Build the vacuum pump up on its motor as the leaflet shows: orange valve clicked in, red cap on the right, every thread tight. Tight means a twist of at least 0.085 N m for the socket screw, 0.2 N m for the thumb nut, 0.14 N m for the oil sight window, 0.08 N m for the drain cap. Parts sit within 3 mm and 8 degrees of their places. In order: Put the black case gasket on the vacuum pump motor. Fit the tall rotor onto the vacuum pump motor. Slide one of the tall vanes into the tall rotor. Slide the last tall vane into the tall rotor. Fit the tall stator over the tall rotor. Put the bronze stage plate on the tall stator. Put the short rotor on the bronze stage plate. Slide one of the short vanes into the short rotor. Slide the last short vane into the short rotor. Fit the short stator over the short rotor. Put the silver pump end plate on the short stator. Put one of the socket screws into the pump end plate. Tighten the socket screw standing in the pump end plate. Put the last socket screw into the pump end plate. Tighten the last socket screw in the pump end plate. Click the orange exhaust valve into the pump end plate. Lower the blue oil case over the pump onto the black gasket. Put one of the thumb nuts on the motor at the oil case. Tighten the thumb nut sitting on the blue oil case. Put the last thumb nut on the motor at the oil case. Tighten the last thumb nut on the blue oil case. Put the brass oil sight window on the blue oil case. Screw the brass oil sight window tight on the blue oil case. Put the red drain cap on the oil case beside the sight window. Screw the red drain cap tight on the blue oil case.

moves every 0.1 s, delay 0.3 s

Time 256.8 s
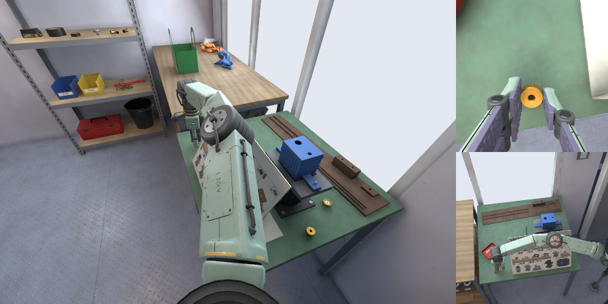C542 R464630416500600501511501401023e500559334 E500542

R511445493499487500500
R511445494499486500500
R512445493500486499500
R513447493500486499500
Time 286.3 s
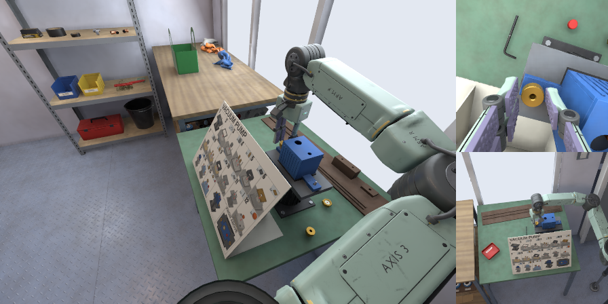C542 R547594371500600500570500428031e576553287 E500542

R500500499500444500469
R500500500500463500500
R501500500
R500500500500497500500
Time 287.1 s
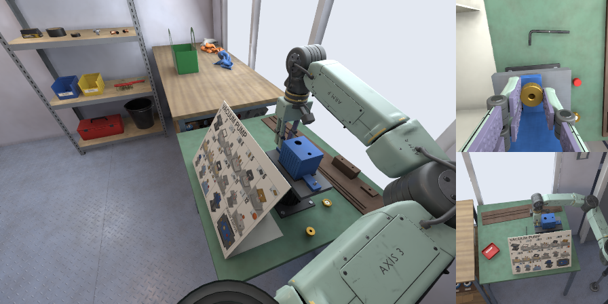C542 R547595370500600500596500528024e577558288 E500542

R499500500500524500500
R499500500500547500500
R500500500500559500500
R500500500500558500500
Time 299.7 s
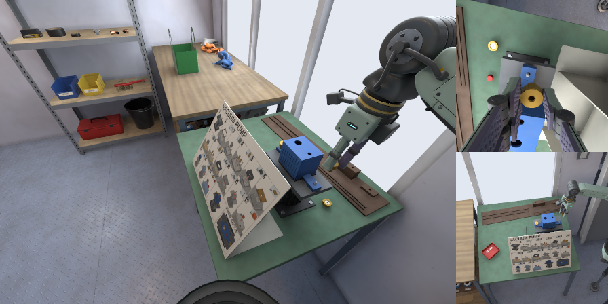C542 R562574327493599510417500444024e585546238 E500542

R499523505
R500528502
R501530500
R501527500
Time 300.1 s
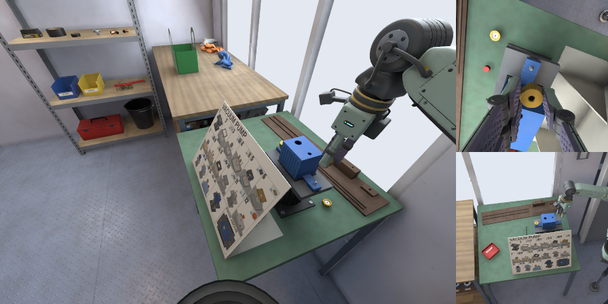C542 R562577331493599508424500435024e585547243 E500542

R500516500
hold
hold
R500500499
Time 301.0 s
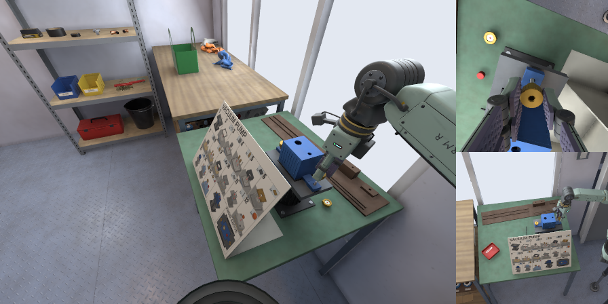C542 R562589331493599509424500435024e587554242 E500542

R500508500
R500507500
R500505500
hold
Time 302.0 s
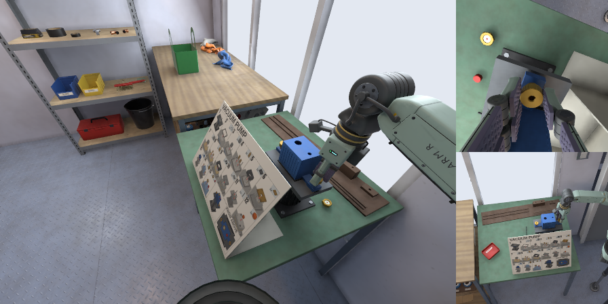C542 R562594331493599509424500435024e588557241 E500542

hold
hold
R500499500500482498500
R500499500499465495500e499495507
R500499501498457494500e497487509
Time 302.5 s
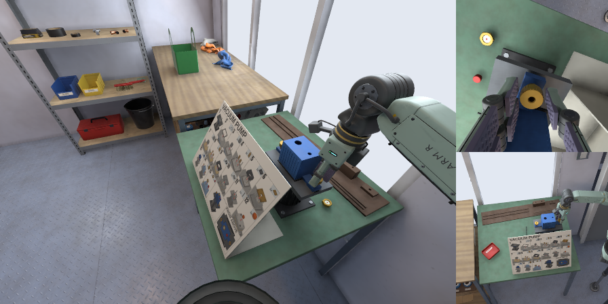C542 R562595331493599509424500435031e588557241 E500542

R500498500498456494500e497488509
R500498500497456495500e497487507
R500499500497455496500
R499499501498450498500e498493505
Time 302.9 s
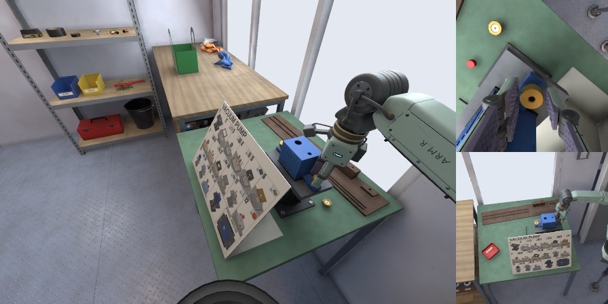C542 R562595331495600505455502411031e588555244 E500542

R500500501500443499500e499498502
R500500500500441500500e500500501
R500500500500443500469e500500501
R500500501500464500500
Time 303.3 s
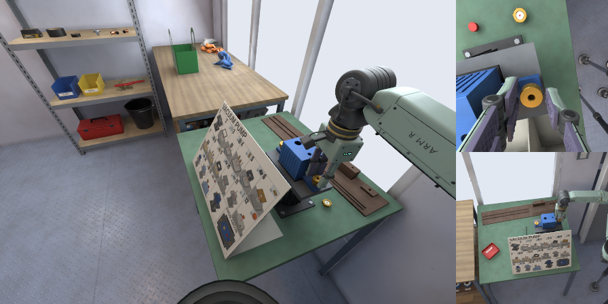C542 R561594332499600500521500402031e587552247 E500542

R500500500500485500500
hold
hold
hold
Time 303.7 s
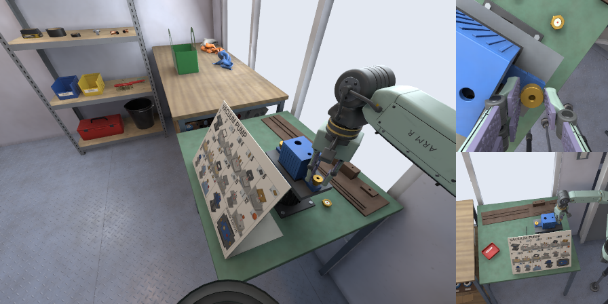C542 R562594332500600500580500441024e587552247 E500542

R500500500500504500500
R500500500500524500500
R500500500500546500500e494481494
R499500500500558500500
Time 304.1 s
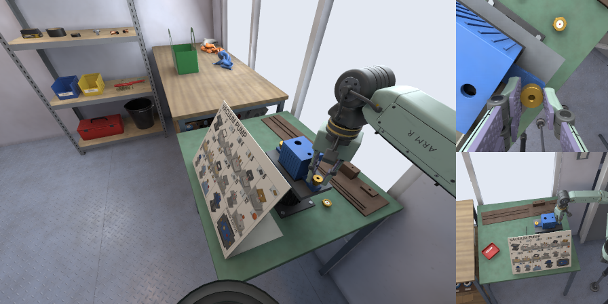C542 R561594332500600500582500443024e587552247 E500542

R499500500500559500500
R499500501500559500500e496491498
R499500501500559500500e499498500
R499500501500559500500e501502501
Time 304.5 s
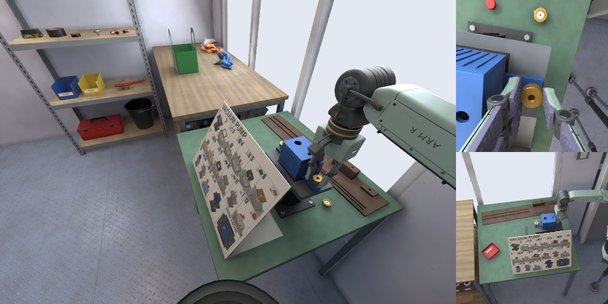C542 R561594332500600500540500409024e585546245 E500542

R499500501500559500500e500499500
R500500501500559500500e500500500
R500500501500560500500e501503501
R500500501500560500500e500501501
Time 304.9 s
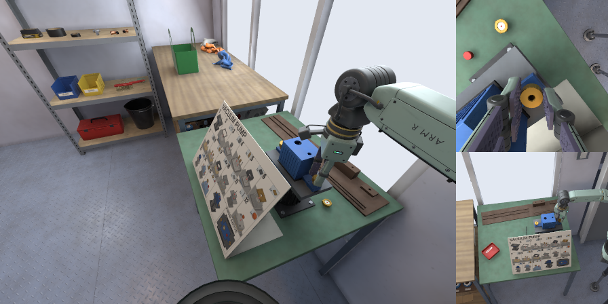C542 R561594332500600500458500409024e584543244 E500542

R500500501500559500500e500500501
R500500501500560500500e499498501
R500500501500560500500e502504502
R500500501500561500500e500500501
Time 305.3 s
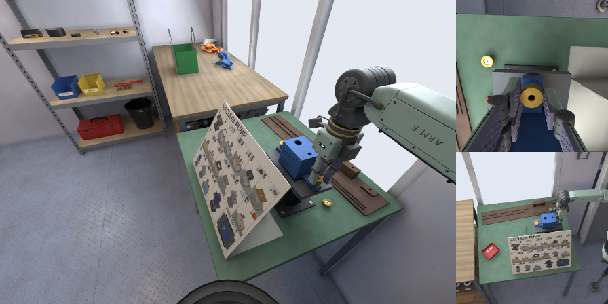C542 R561594332500600500404500472024e584543244 E500542

R500500501500559500500e500501501
R500500501500559500500e498496500
R500500501500561500500e500500501
R500500501500560500500e500499501
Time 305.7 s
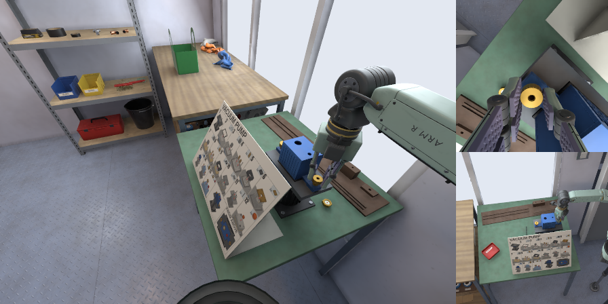C542 R561594332500600500417500555024e584544245 E500542

R500500501500560500500e501503503
R500500500500559500500e499498500
R500500500500560500500e500501501
R500500500500560500500e499497500
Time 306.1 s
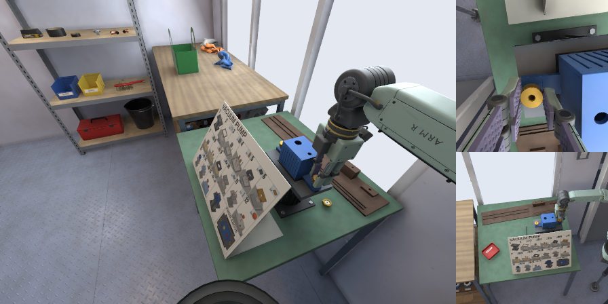C542 R561594332500600500487500599024e584543245 E500542

R500500500500557500500e501502502
R500500500500536500500
R500500500500515500510
R500500500500503500507
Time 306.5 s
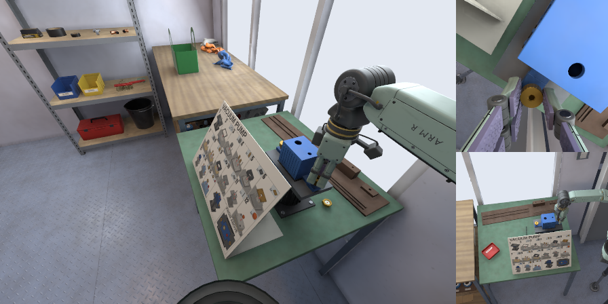C542 R561594332500600500566500575024e584543244 E500542

hold
hold
hold
hold
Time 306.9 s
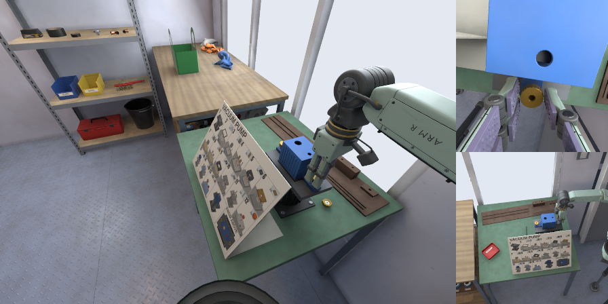C542 R561594332500600500587500550031e584543245 E500542

R500500500500475500500e505513504
R500500500500451500500
R500501500499439500500
R500500500499440500500
R500500500500440500500e502507501
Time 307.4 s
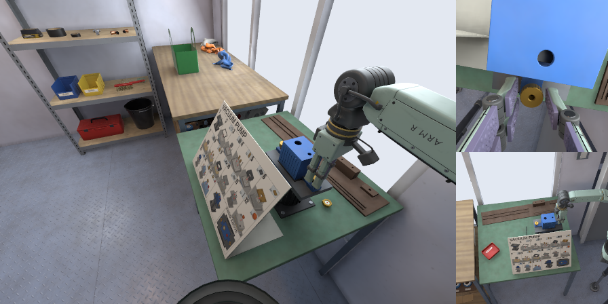C542 R562594332500600500580500559031e585545245 E500542

R500500500500440500500e500500499
R500500499500440500500e499497498
R500500500500440500500
R500500500500439500500e500499499
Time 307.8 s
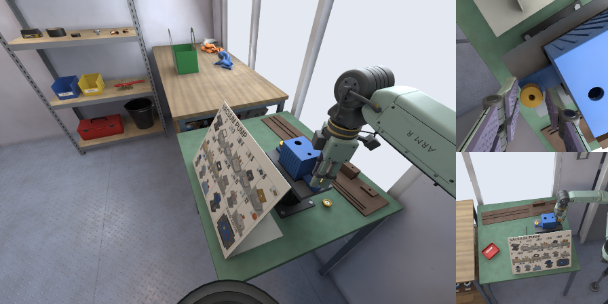C542 R561594332500600500506500600031e587552247 E500542

R500500500500439500500e500500500
R500500500500439500500e498494499
R500500500500439500500
R500500500500438500500e500499499
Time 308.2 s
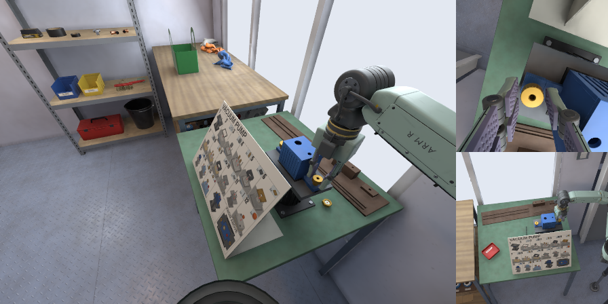C542 R561594332500600500428500569031e587552247 E500542

R500500500500439500500e500501501
R500500500500440500500e499497499
R500500500500439501500e500501500
R500499500500439500500e499497499
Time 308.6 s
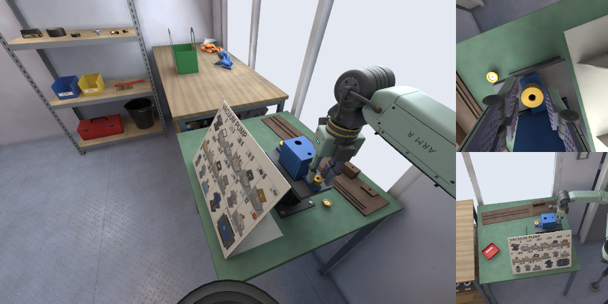C542 R561594332500600500401500488031e587552247 E500542

R500500500500440500500e500500500
R500500500500439500500e500500501
R500500500500440500500e501503501
R500500500500439500500e500500501
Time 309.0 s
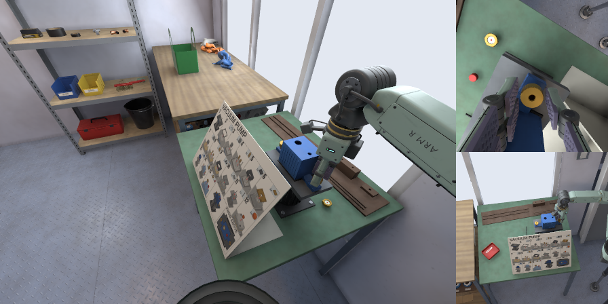C542 R561594332500600500444500417031e587551246 E500542

R500500500500439500500e500499500
R500500500500439500500e499497500
R500500501500442500469e499497500
R500500501500464500500
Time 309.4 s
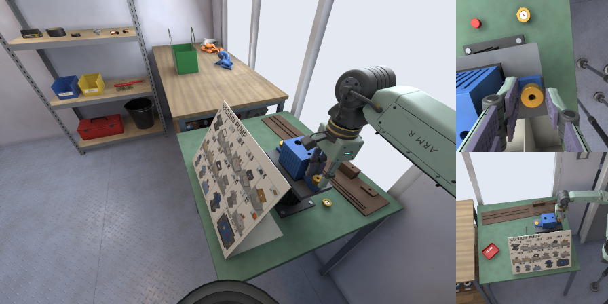C542 R561594332500600500528500404031e587552247 E500542

R500500500500486500500
hold
hold
hold
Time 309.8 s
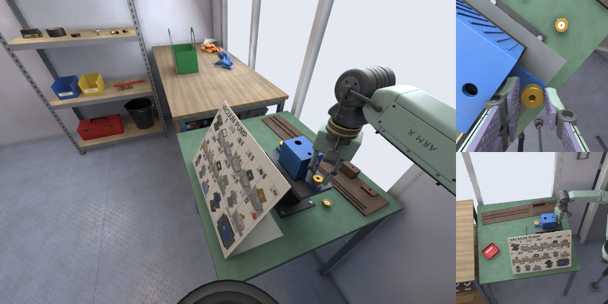C542 R562594332500600500585500448025e587551247 E500542

R499500500500504500500
R499500500500524500500
R499500500500546500500
R499500500500558500500e492477494
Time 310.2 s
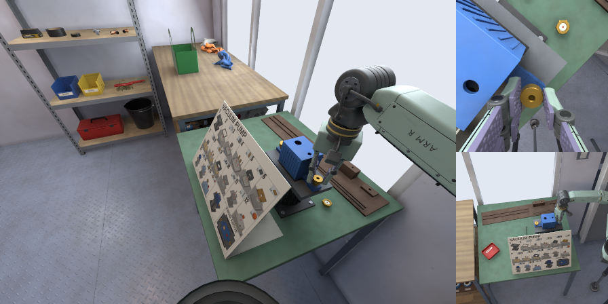C542 R562594332500600500587500450024e587551247 E500542

R499500500500559500500
R499500501500560500500e496490499
R499500501500560500500e499498500
R499500501500559500500e501502500
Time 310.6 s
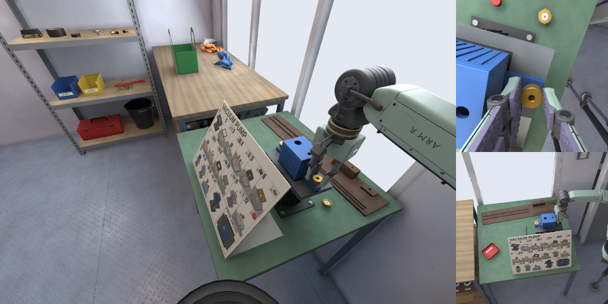C542 R561594332500600500549500413024e585546245 E500542

R499500501500559500500e501502501
R499500501500560500500e501502501
R499500502500560500500e500500502
R499500502500559500500e499498500
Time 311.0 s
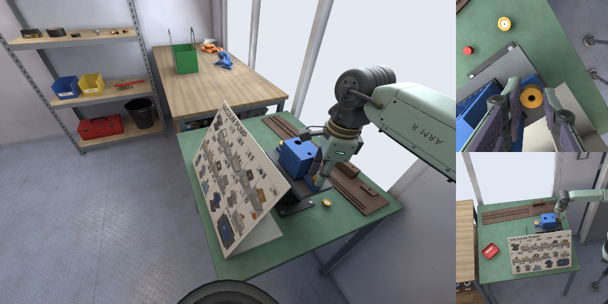C542 R561594332500600500466500406024e584543244 E500542

R499500502501559500500e501503501
R500500502501559500500e500499500
R500500502501560500500e501502501
R500500502500560500500e499497500
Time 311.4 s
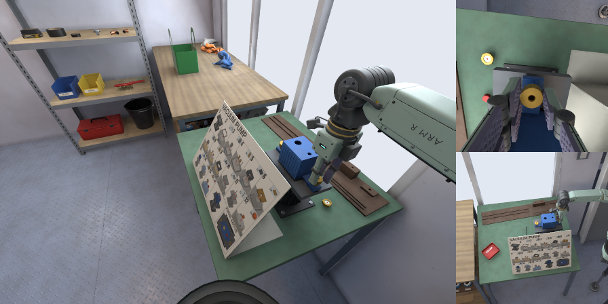C542 R561594332500600500406500465024e584543245 E500542

R500500502500561500500e500501502
R500500502500561499500e500499499
R500500501500561499500e501503502
R500500501500561499500e499498500
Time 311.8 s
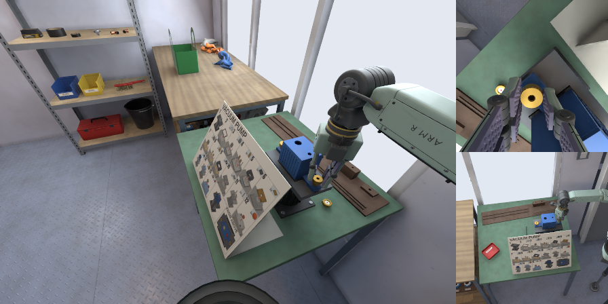C542 R561594332500600500411500546023e584543245 E500542

R500500501500560499500e500500501
R500500501500559499500e499497500
R501500501500560500500e501501501
R500500501500560500500e499497500
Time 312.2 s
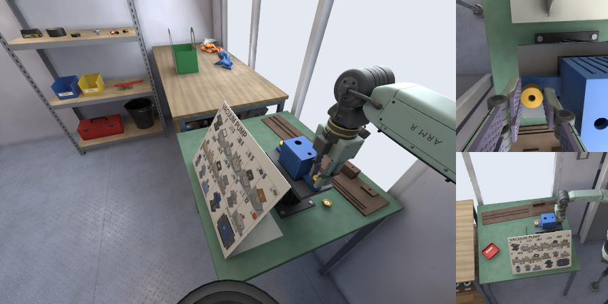C542 R561594332500600500479500598023e584543245 E500542

R500500500500557500500e501503501
R500500500500536500500
R500500500500514500510
R500500500500502500507
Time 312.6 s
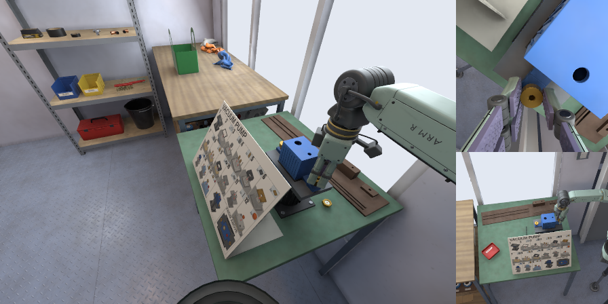C542 R561595332500600500560500580023e584543245 E500542

hold
hold
hold
hold
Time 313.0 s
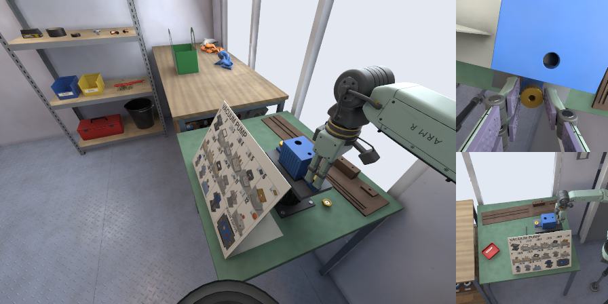C542 R561594332500600500582500557030e584543245 E500542

R500500500500477500500
R500500500500453500500e508521505
R500500500500442500500
R500500500500440500500
R500500499500441500500e502506501
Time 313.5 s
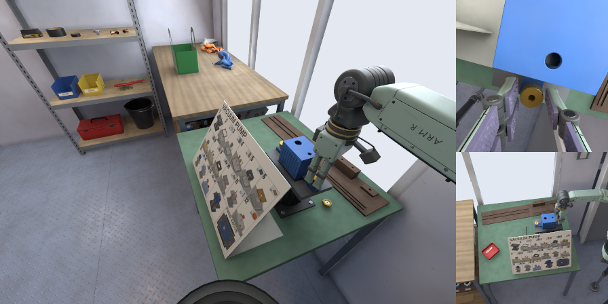C542 R561594332500600500575500567031e584544245 E500542

R500500500500441500500
R500500499500440500500e499498499
R500501500500440500500e500500499
R501500500500441500500e499496498
